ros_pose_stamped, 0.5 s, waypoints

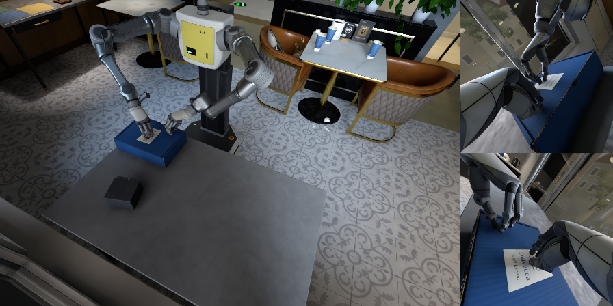R 677 12 104, 15 22 -96, 53 81 26, 3, tips 17 41 135, 25 60 136, 7 61 136, -11 61 131. L 599 96 100, 36 -24 -90, -76 50 -43, 1, tips 17 -43 133, 25 -60 136, 6 -60 135, -12 -61 131. Base. Camera 1280 699 947, -61 -23 -76, -42 91 6
right_pose: {position: {x: 0.6769, y: 0.0120, z: 0.1035}, orientation: {x: 0.284, y: 0.950, z: 0.127, w: 0.041}}
right_gripper: {position: 0.0033}
right_thumb: {thumb_x: 0.0169, thumb_y: 0.0407, thumb_z: 0.1347}
right_index: {index_x: 0.0249, index_y: 0.0598, index_z: 0.1356}
right_middle: {middle_x: 0.0066, middle_y: 0.0607, middle_z: 0.1355}
right_ring: {ring_x: -0.0112, ring_y: 0.0612, ring_z: 0.1312}
left_pose: {position: {x: 0.5985, y: 0.0962, z: 0.1001}, orientation: {x: -0.463, y: 0.859, z: -0.193, w: 0.103}}
left_gripper: {position: 0.0005}
left_thumb: {thumb_x: 0.0174, thumb_y: -0.0433, thumb_z: 0.1333}
left_index: {index_x: 0.0246, index_y: -0.0599, index_z: 0.1357}
left_middle: {middle_x: 0.0060, middle_y: -0.0602, middle_z: 0.1355}
left_ring: {ring_x: -0.0117, ring_y: -0.0611, ring_z: 0.1312}
base: {forward: 0.0000, left: 0.0000, turn_left: 0.000}

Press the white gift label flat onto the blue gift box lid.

right_pose: {position: {x: 0.6353, y: 0.0101, z: 0.0975}, orientation: {x: 0.283, y: 0.950, z: 0.126, w: 0.038}}
right_gripper: {position: 0.0128}
right_thumb: {thumb_x: 0.0149, thumb_y: 0.0317, thumb_z: 0.1357}
right_middle: {middle_x: 0.0066, middle_y: 0.0601, middle_z: 0.1350}
right_ring: {ring_x: -0.0113, ring_y: 0.0614, ring_z: 0.1312}
left_pose: {position: {x: 0.5989, y: 0.0961, z: 0.0951}, orientation: {x: -0.464, y: 0.859, z: -0.192, w: 0.103}}
left_gripper: {position: 0.0148}
left_thumb: {thumb_x: 0.0149, thumb_y: -0.0296, thumb_z: 0.1363}
left_index: {index_x: 0.0247, index_y: -0.0600, index_z: 0.1353}
left_middle: {middle_x: 0.0060, middle_y: -0.0605, middle_z: 0.1354}
left_ring: {ring_x: -0.0117, ring_y: -0.0612, ring_z: 0.1312}
base: {forward: 0.0000, left: 0.0001, turn_left: 0.000}
